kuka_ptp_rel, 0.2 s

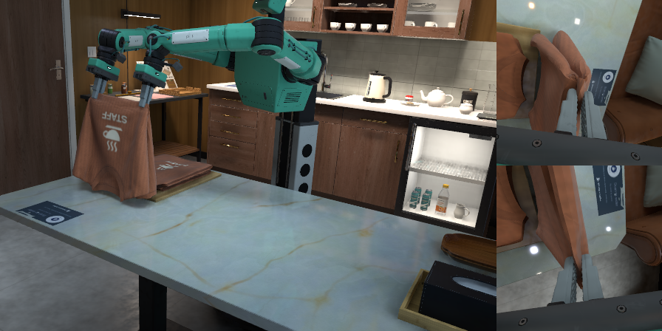R joints 101 14 -101 60 -85 69 -68, 810 -59 1105, 33 13 -94, 86 38 35, 8. L joints 108 26 -108 84 87 -79 -8, 722 150 1104, 31 14 -94, 86 38 35, 7. Torso joints 679. Base. Camera 1310 1507 1338, -58 -76 -28, -80 59 6

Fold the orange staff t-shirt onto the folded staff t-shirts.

R: PTP_REL {A1 1.52, A2 3.93, A3 -1.69, A4 7.91, A5 -0.33, A6 -1.13, A7 3.96}
R: GRIP(4.7)
L: PTP_REL {A1 1.27, A2 0.28, A3 -0.95, A4 4.68, A5 0.23, A6 0.12, A7 4.15}
L: GRIP(6.1)
